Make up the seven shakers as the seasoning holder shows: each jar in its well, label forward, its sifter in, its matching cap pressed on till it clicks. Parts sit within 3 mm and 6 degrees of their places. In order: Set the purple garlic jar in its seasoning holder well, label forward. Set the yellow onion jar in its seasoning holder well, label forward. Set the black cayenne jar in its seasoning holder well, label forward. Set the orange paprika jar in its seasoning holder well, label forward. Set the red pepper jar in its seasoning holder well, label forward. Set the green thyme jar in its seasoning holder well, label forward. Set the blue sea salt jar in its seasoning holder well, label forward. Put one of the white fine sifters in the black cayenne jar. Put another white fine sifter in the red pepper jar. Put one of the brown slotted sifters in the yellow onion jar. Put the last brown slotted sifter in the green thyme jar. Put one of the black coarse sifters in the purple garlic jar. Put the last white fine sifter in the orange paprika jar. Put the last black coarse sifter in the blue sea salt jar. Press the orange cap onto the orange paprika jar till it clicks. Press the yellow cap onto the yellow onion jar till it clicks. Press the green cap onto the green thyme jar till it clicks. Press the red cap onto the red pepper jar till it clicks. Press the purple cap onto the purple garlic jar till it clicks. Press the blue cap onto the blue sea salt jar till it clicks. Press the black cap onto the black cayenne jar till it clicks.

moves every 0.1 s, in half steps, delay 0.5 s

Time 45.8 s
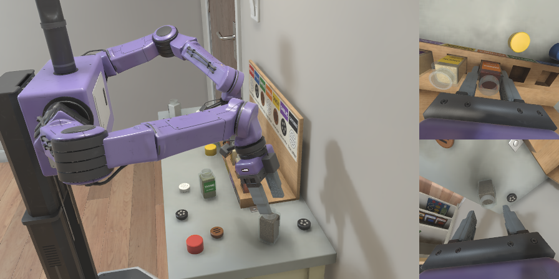C528 R527635422529594480556500583058e440575389 L510649520500600500487500599045e460575585

R500536500e506514500
R500516500
R498506500
hold
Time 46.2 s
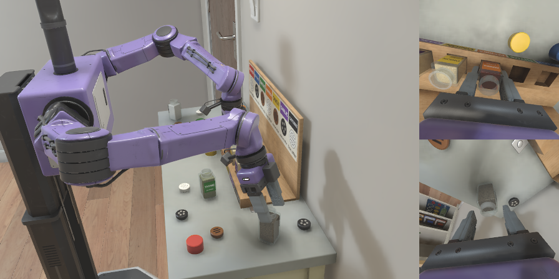C528 R528643422529594480556500583058e442576389 L510649520500600500486500599045e460575585

R500498500500500498460 L500502500500500500513
R500498500500500500460
R500500500500500500460
hold
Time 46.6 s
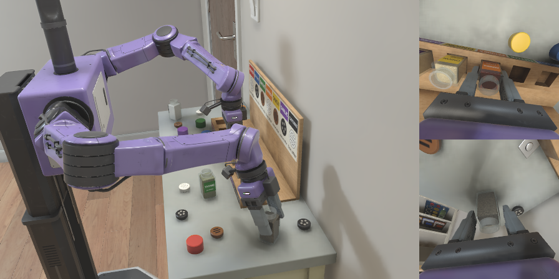C528 R528651422529594480556500583058e443578389 L511649520500600500486500599045e460575585

hold
hold
R500500502500500500490
R500500502500500500490
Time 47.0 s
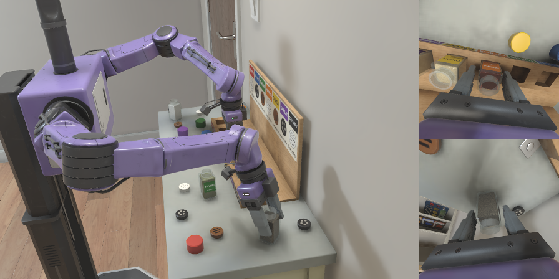C528 R528651422530593480556500583058e443579389 L511649520500600500486500599058e460575585

R500496500500500500490 L500496502
R500478500 L500480502
R500454502 L500458500
R497422514500494500500 L498426500e490470503
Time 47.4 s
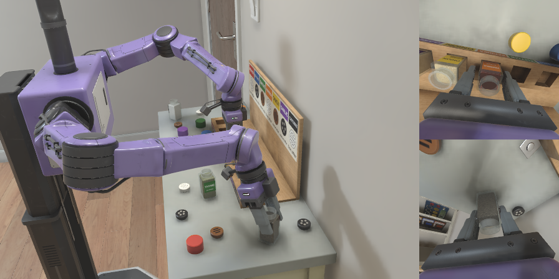C528 R528651422530593480556500583045e443579389 L511649520500600500486500599058e460575585

R494402530500488500500 L498406502e486462503
R492400557500476500500 L495406508500502500500e484460507
R490412581498466500500 L489420517500506500500e483462515
R489432597498460500500 L473440542500514500500e475468546
R487448603500458500500 L457458569500520500500e465476577
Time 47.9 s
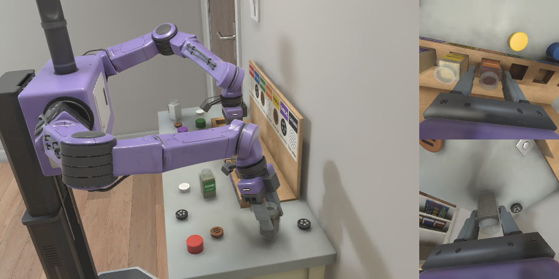C528 R528646422530593480556500583045e442578389 L511644520500600500486500599058e459574585

R485462605500456500500 L442472592500526502500e457486599
R485468605502456500500 L435482601500528502500e449496606
R485476603500456500500 L433488605500530502500e441504608
R485482603502456500500 L433496605500530502500e435512605
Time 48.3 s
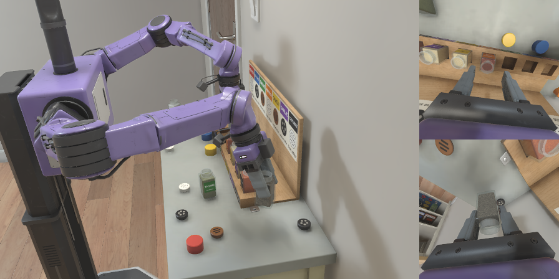C528 R526629433533593485542500591045e442573390 L509628522501600500488500599058e457567586

R485486603500456500500 L433500605502532502500e429516599
R485488603502458500500 L433502605502532502500e424526594
R483490603500458500500 L431506605502530502500e418532588
R483492603502456500500 L431508605500530502500e412538582
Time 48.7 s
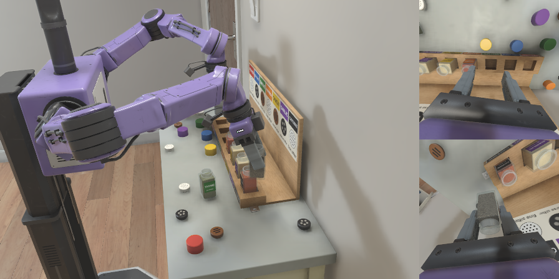C528 R524622452535593494516500599045e445568395 L499623538501600499504501600058e449563603

R483494603502456500500 L431512605500530502500e405544577
R483496601502456500500 L433514605502532502500e401550569
R483498601500456500500 L433516605502530500500
R483502601500456500500 L433518603502530502500
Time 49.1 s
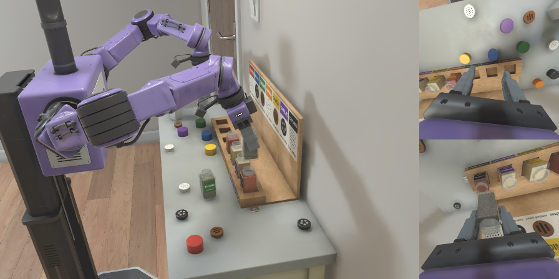C528 R521620471535593504488500599045e451564401 L487623557501600499524500597058e437566621

R483502603502456500500e536504552 L433522603500530502500
R483504601502458498500e538510555 L435528601502530502500
R483504601502458498500e536514558 L439536597502528502500
R483506601500456500500e535514564 L444542588502526502500
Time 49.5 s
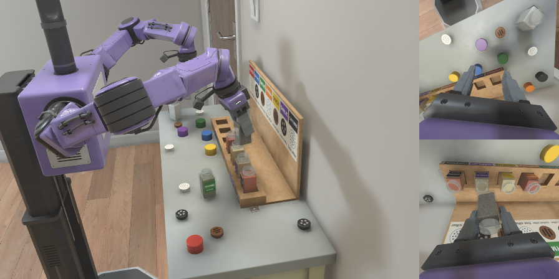C528 R518619490533594514461500592045e457562409 L475625576501600499542500591058e419574636

R483508601502456500500e533518568 L456544565500520502500
R483508601502456500500e531520570 L473540542500512502500
R483510599502458500500e529524572 L487528519
R483512597502458500500e525524576 L496512506502502500500
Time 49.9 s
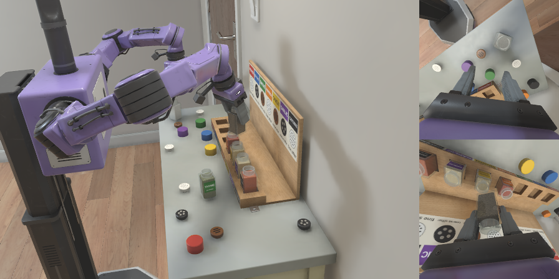C528 R515620509528593522437500578045e464562419 L463629595501600499558500581058e399585644

R481514598502458500500e521526577
R481516600502456498500e518530581
R481516602500456498500e514536587
R481520602500456498500
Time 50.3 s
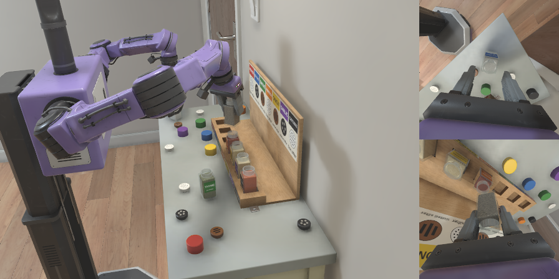C528 R512621528520593529418500557045e470565432 L456636606500600499567501574058e383595645

R483522599500458500500
R483526597502458500500
R483530593502458500500e487548599
R484534589502460498500e479548600
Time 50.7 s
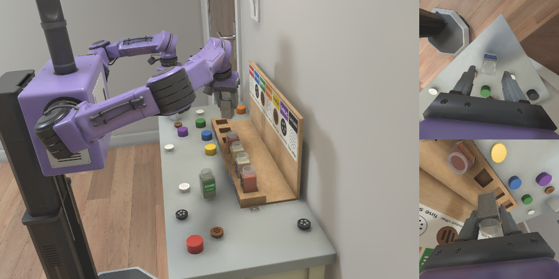C528 R509624546512593534406500533045e474570446 L456637606500600500567500574058e382596644

R487538569502470498500e480542582
R491536547500480498500e480530556
R497524520
R500510506
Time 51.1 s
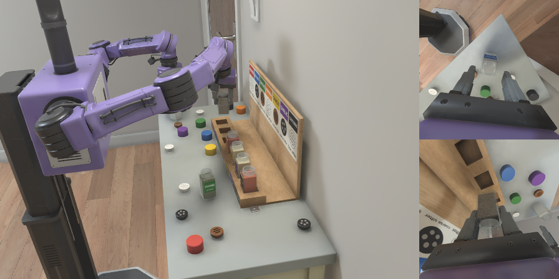C528 R505628565501594535400499506045e475577464 L456637607500600500567500574058e382596644

hold
hold
hold
R500514500
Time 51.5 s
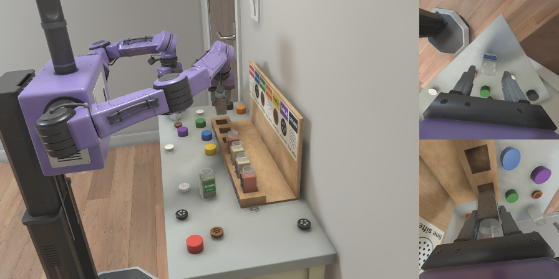C528 R503635577495593535401500487045e471585480 L456637607500600500567500574058e382596644

R500530500
R500540500
R500536500
R500534500
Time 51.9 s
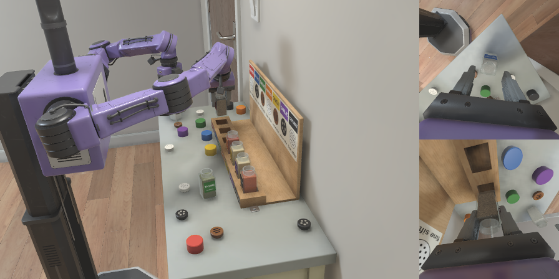C528 R503636577495593535401500487045e471586482 L456637606500600500567500574058e382596644

R500532500 L498500500
R500530500502500500500
R500526498
R500516498
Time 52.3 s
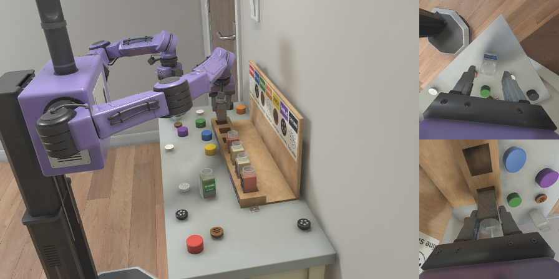C528 R503641577495593535401500487045e471588482 L456637606500600500567500574058e382596644

R500506498
hold
hold
R500502500500500500513
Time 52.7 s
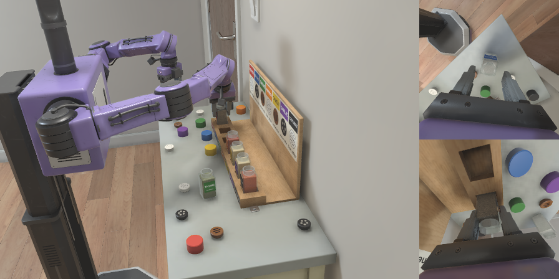C528 R503647578495593536401500487045e471590482 L456637607500600500567500574058e382596644

hold
hold
hold
R500488500
R500468500e500490498
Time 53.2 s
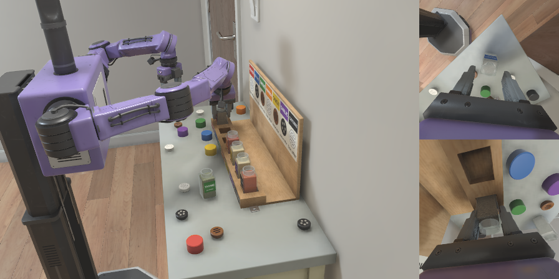C528 R503648577495593536401500487045e471591481 L456637607500600500567500574058e382596644

R500440500e500480500
R500414500
R500404494
R497412484498498500500
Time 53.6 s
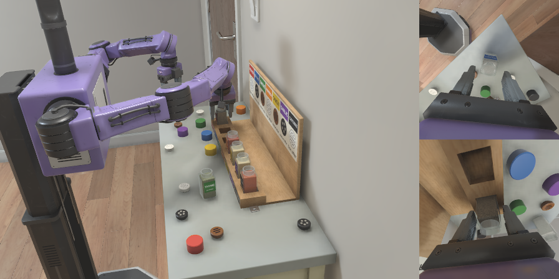C528 R503649577495593536401500487058e471591481 L456637607500600500567500574058e382596644

R493432460496498500500
R491450426492496499500e521468432
R487466397490494499500
R485478379488494499500
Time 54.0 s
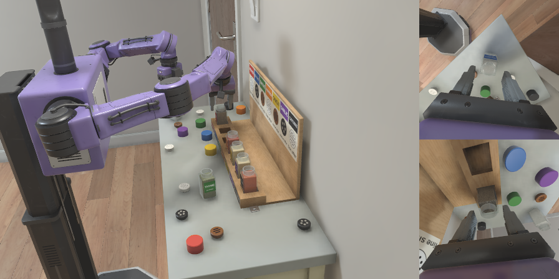C528 R503637578495593536401500487058e471588481 L456637607500600500567500574058e382596644

R483488371488494499500e516474385
R483496369486494499500e508482387
R481500369486492499500e502490390
R483502369486492499500e495490394
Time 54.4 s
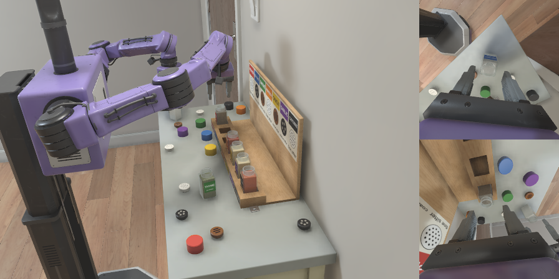C528 R502625569496594533401501486058e472580475 L456637607500600500567500574058e382596644

R483504369486492499500e487490397
R483508369486494499500e481494401
R483510371486494499500e475498402
R483512371486494499500e469500402
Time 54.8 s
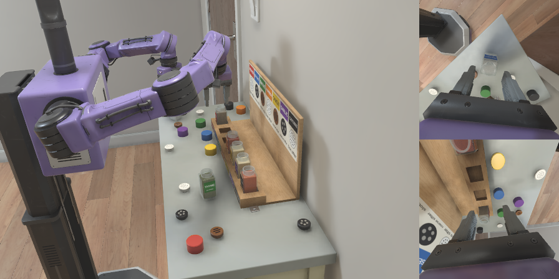C528 R499622546496596526402501482058e476575454 L456637606500600500567500574058e382596644

R483516371486494499500e463504404
R483520369486492499500e457510407
R483522371486492499500e452514409
R483524371486494499500e446516412
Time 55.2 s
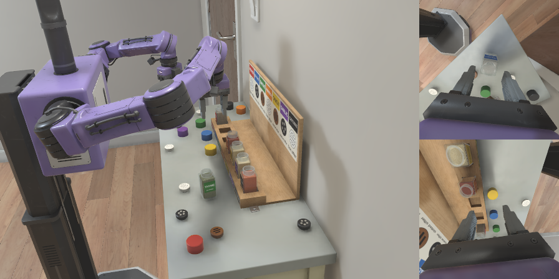C528 R496623522497598518403501478058e474573434 L456637606500600500567500574058e382596644

R483530375486494497500e442524414
R484540381488494497500
R487544403490494499500 L500500500
R491544432492496501500
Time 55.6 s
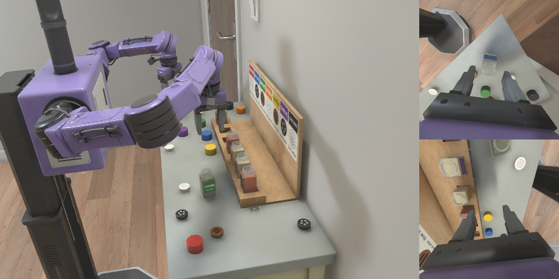C528 R493626499498599510404501473058e467574416 L456637607500600500567500574058e382596644

R495536462494498500500
hold
hold
hold
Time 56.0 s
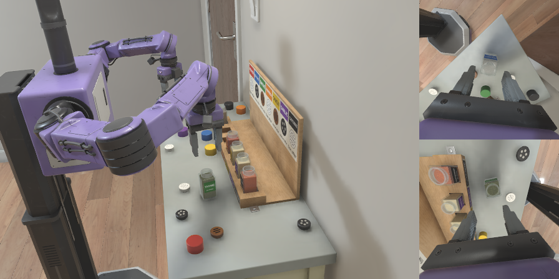C528 R490631477500600503405501470058e457578400 L456637606500600500567500574058e382596644

hold
R500526500
R500552500
R498570500
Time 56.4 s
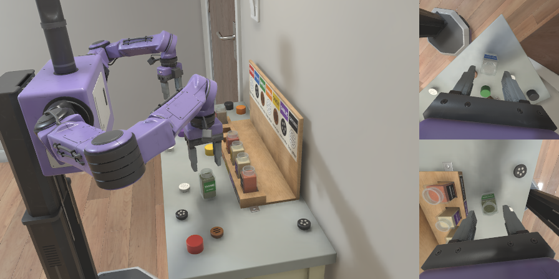C528 R489637470500600500405500469058e452582395 L456637607500600500567500574058e382596644

R500566500e504532498
R498550500
R500532500
R500516500
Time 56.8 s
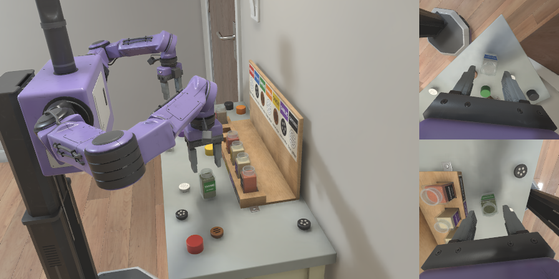C528 R489639470500600500405500469058e452582395 L456637607500600500567500574058e382596644

hold
hold
R500500500500500500460
R500500498500500500460
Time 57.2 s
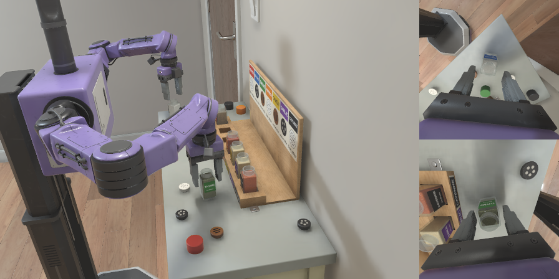C528 R489650470500600500405500469058e453587395 L456637607500600500567500574058e382596644

R500500498500500500460
R500500500500500500490
R500496500500500500490
R500480504500502500490
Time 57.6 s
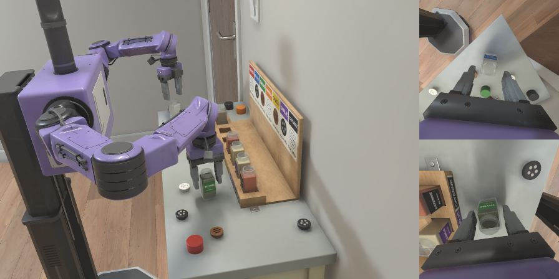C528 R489652470500600500405500468056e453588395 L456637607500600500567500574058e382596644

R503458508500506500500
R506432522500516500500
R511416537500528500500
R514418551500536500500
R516432557500540500500e533456548
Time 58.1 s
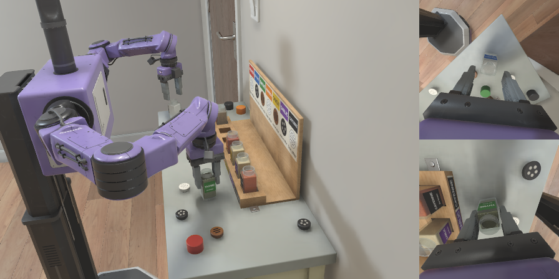C528 R489651470500600500405500469045e453588395 L456637607500600500567500574058e382596644

R516446557500542500500
R516454557500542500500
R516460557500542500500
R516466557500542500500
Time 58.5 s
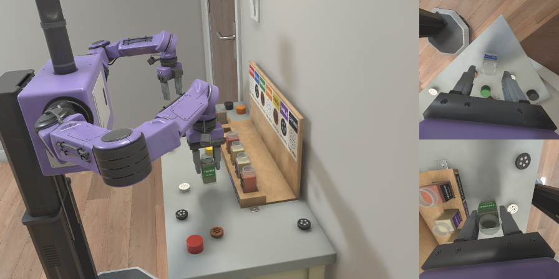C528 R490639475500600500402500480045e455582397 L456637606500600500567500574058e382596644

R516472559500544500500
R516474559500542500500e520470555
R516478557500542500500e520478555
R516480557502542498500
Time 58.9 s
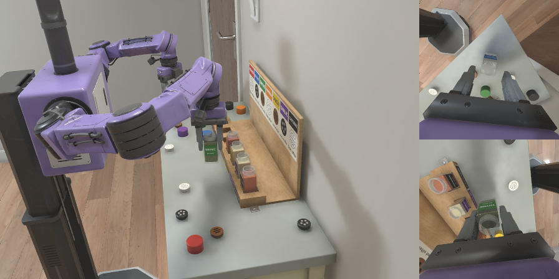C528 R493629485500600500400500507045e461574406 L456637606500600500567500574058e382596644

R516482557502542498500
R514484557500542500500
R514488557500542500500
R516490557500542500500
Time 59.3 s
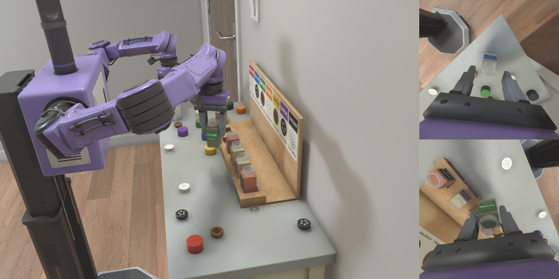C528 R496624496499600500406500533045e465567417 L456637607500600500567500574058e382596644

R516494557500542498500e508486560
R516496557500542500500
R516500557502542500500
R516504557502542500500
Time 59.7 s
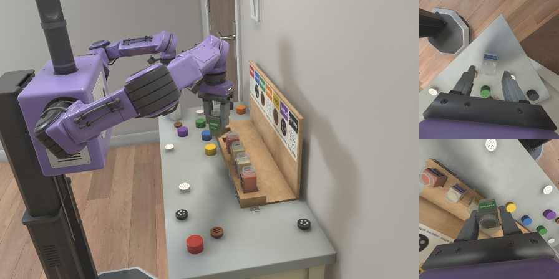C528 R499621507500600500418500558045e467562428 L456637606500600500567500574058e382596644

R516508557500542498500
R516512557500542498500
R516520557500542498500e502510564
R516530557502542500500
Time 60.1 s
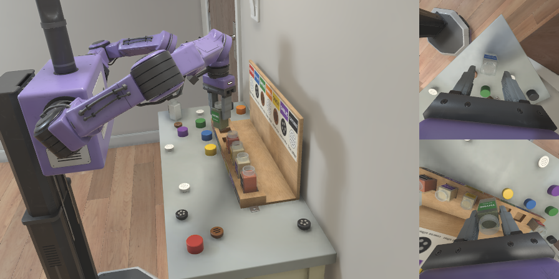C528 R502620517500600499437500577045e469559439 L456637607500600500567500574058e382596644

R514546553502540500500
R513558547500534500500
R508560531500524498500
R503554516
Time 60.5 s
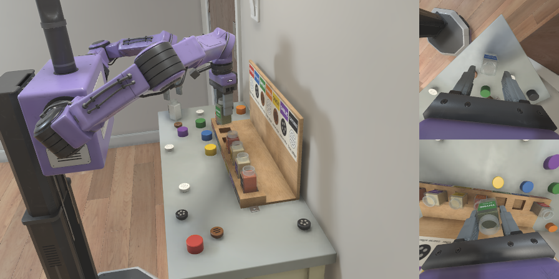C528 R505622528500600499460500592045e469558451 L456637607500600500567500574058e382596644

R500532504
hold
R500502498
R500500500
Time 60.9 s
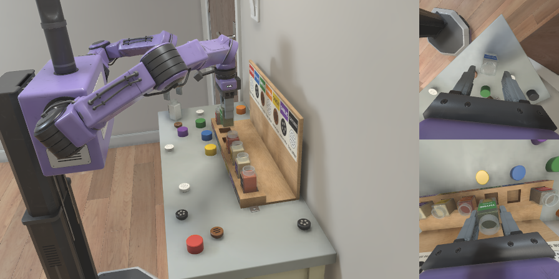C528 R508630537500600500483500599045e470561463 L456637607500600500567500574058e382596644

hold
R500502500500502500500
R500514500e506512498
R502530500
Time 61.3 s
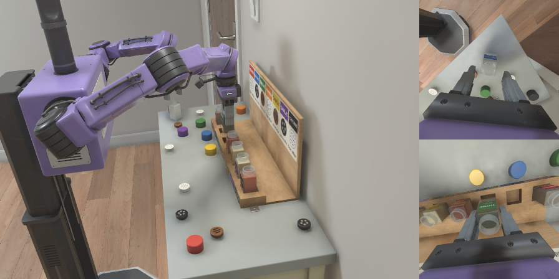C528 R508636539500600500486500599045e470564466 L456637606500600500567500574058e382596644

R502536500500500502500
R502536500
R500534500
R498534500
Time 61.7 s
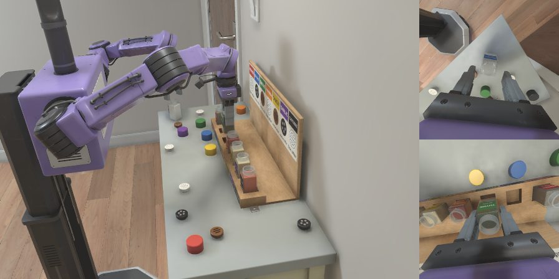C528 R508637539500600500487500599045e470564466 L456637607500600500567500574058e382596644

R498530498
R500524498
R500516500
hold
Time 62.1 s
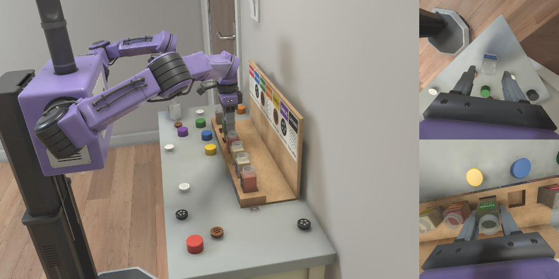C528 R509643539500600500487500599045e472568466 L456637607500600500567500574058e382596644

hold
L500526500
L500552500
L500568500
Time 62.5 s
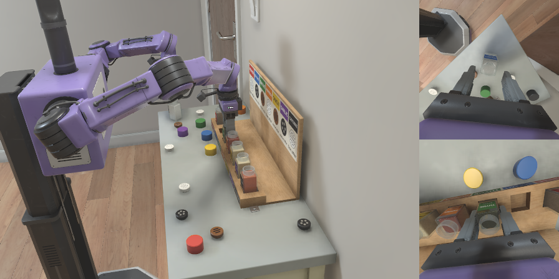C528 R509648539500600500487500599045e472570467 L456637607500600500567500574058e382596644

L500566500
L500550500
L500534500
hold
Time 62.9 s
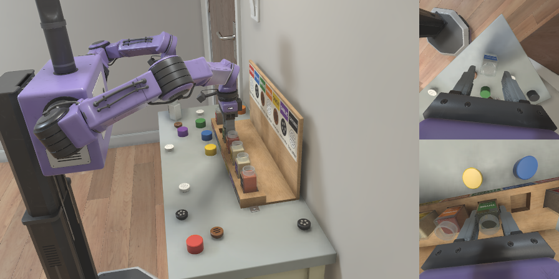C528 R508649539500600500487500599045e472570467 L456639607500600500567500574058e382596644

hold
L500500498
R500502498500500500513 L500500498500500500460
L500500500500500500460
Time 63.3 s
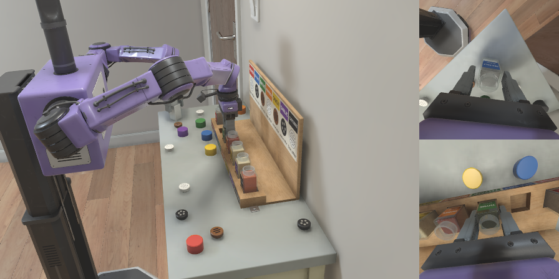C528 R508649539500600500487500599045e472570467 L456650607500600500567500574058e381597644

L500500500500500500460
L500500500500500500490
R500496500 L500496500500500500490
R500478500 L502478498500498500490
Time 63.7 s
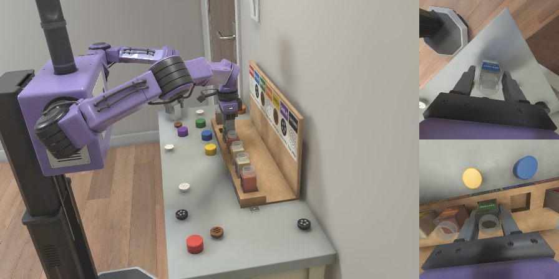C528 R508649539500600500487500599046e472570467 L456652607500600500567500574057e380598644

R500454500e496484494 L507454491500496500500
R498422500e491472491 L520426477500490500500
R496400494 L537408461500482500500
R488398479500498500500 L556408444500472500500
R477414460500496500500 L569418431500466500500
